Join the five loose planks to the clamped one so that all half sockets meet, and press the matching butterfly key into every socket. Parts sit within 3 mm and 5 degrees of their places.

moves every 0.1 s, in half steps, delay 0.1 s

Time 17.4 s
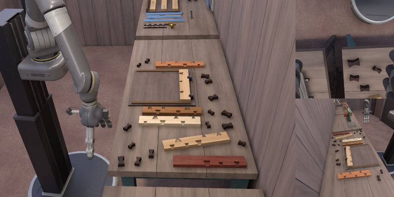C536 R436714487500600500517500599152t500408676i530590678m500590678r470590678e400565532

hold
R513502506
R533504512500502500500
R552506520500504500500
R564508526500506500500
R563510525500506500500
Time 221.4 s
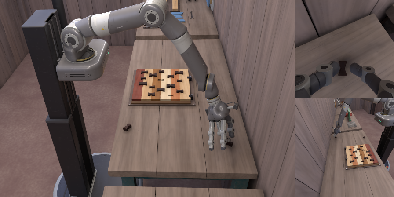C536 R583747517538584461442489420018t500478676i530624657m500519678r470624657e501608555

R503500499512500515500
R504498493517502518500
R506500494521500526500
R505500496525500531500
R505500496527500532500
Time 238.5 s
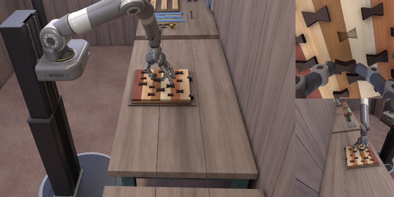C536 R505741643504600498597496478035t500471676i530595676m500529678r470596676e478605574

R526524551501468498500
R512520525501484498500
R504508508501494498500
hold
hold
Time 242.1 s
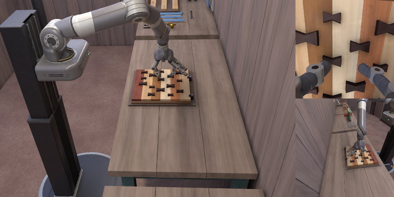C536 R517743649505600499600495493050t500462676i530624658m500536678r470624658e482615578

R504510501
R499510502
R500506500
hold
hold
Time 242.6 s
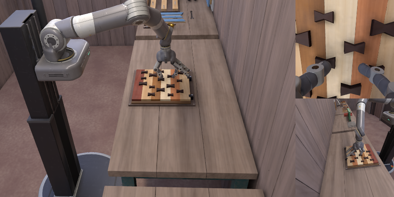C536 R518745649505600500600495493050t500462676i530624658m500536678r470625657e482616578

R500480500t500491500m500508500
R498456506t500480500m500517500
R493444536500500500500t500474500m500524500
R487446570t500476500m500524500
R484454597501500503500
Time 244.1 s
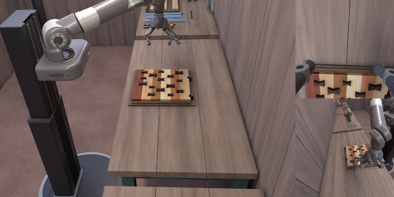C536 R508718710500600499600500493110t500432676i530624658m500566678r470625657e473619624

hold
R501498498502500501500
R501498498
hold
hold
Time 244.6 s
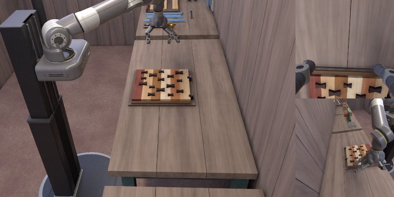C536 R508718711500600500600500493110t500432676i530624658m500566678r470625657e473619624

hold
hold
hold
hold
hold
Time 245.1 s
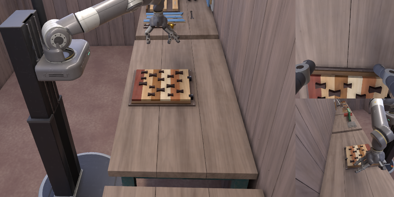C536 R508718711500600500600500493110t500432676i530624658m500566678r470625657e473619624

hold
hold
hold
hold
hold
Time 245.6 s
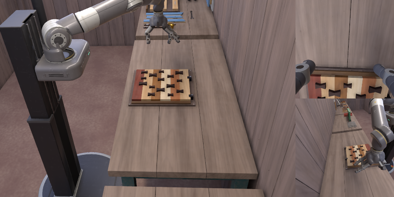C536 R508718711500600500600500493110t500432676i530624658m500566678r470625657e473619624

done
